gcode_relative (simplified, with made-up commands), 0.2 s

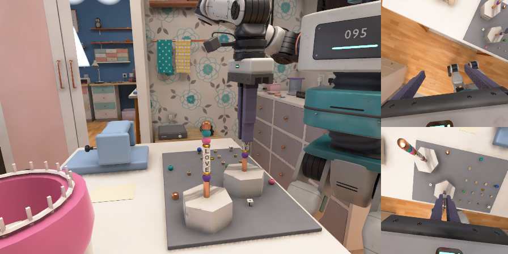R 453 -92 923, 0 0 -100, -47 -88 0, 12. L 355 234 1065, 0 0 -100, 0 -100 0, 128. Base. Camera 868 231 1078, -60 -76 -25, -78 63 -2

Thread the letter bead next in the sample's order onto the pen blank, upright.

T1 G91 G1 X0.0 Y0.0 Z0.0 A0.0 B0.0 C0.0 S24.6
